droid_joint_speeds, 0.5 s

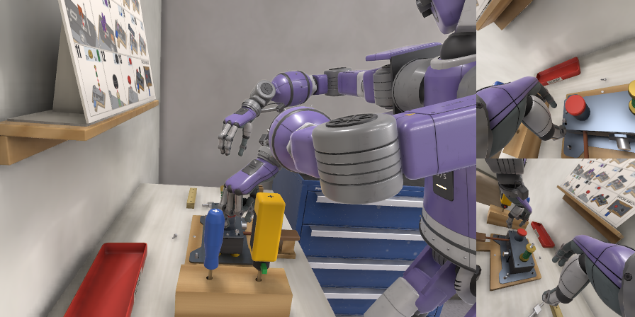R joints 96 95 -84 112 120 -37 -46, 429 -342 194, 15 14 -98, 71 67 21, 59, tips 15 10 124, 24 84 126, 6 85 125, -10 40 67. L joints 96 3 -95 100 40 -107 119, 444 -74 109, 0 1 -100, -91 -43 0, 24, tips 15 -22 124, 15 -78 126, 6 -44 74, -10 -40 65. Torso joints 454. Base. Camera 552 501 403, -16 -95 -26, -99 14 9

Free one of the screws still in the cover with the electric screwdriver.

[0.00, 0.00, 0.00, 0.00, 0.00, 0.00, 0.00, 0.38, 0.000, 0.000, 0.000, 0.000, 0.000, 0.000, 0.000, 0.000, 0.000, 0.000, 0.000, 0.000, -0.03, -0.01, -0.02, -0.04, -0.04, 0.03, 0.02, 0.93, 0.000, -0.015, -0.004, 0.000, 0.024, -0.004, 0.000, 0.000, 0.000, 0.000, 0.000, 0.000, 0.000, 0.000, 0.000, 0.000]
